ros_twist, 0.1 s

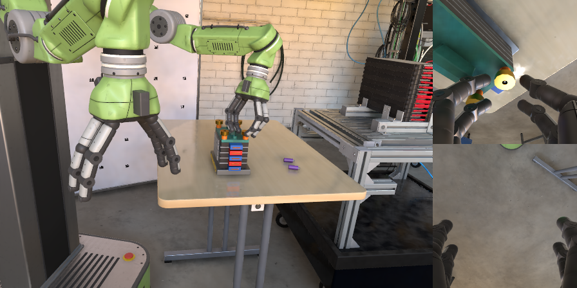R 411 -423 885, 0 0 -100, 61 79 0, 126, tips 18 -74 147, 18 74 147, -18 74 147, -18 -74 147. L 549 33 835, -14 -25 -96, 88 -47 -1, 35, tips 18 26 147, 18 -26 146, -18 -25 146, -18 25 146. Base. Camera 606 -846 1099, -14 93 -33, 98 17 5

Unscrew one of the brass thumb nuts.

right_twist: {linear: {x: 0.000, y: 0.000, z: 0.000}, angular: {x: 0.00, y: 0.00, z: 0.00}}
right_gripper: {position: 0.126}
right_thumb: {thumb_x: 0.000, thumb_y: 0.000, thumb_z: 0.000}
right_index: {index_x: 0.000, index_y: 0.000, index_z: 0.000}
right_middle: {middle_x: 0.000, middle_y: 0.000, middle_z: 0.000}
right_ring: {ring_x: 0.000, ring_y: 0.000, ring_z: 0.000}
left_twist: {linear: {x: 0.000, y: 0.000, z: 0.000}, angular: {x: 0.00, y: 0.00, z: 0.00}}
left_gripper: {position: 0.029}
left_thumb: {thumb_x: 0.005, thumb_y: -0.060, thumb_z: 0.004}
left_index: {index_x: 0.000, index_y: 0.057, index_z: 0.001}
left_middle: {middle_x: 0.000, middle_y: 0.052, middle_z: -0.001}
left_ring: {ring_x: 0.000, ring_y: -0.046, ring_z: -0.002}
cmd_vel: {linear: {x: 0.000, y: 0.000}, angular: {z: 0.00}}
